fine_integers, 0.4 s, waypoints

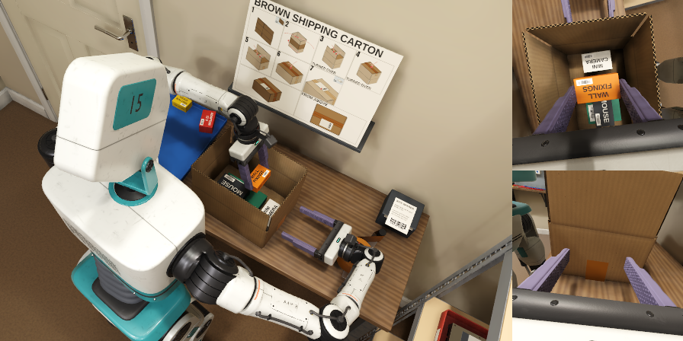R 424 -256 91, -7 97 -24, 100 7 0, 100. L 411 -98 223, 2 -27 -96, -100 -9 0, 75. Base. Camera -166 -428 1293, 46 27 -84, 62 -78 9
42442,-25644,9129,-13309,-14240,-10341,9993,41068,-9817,22333,21728,-19886,2968,7522,0,0,0

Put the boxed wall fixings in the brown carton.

42432,-25634,9125,-13297,-14225,-10331,9993,40962,-9780,11097,21654,-19852,3102,6560,4,-3,3
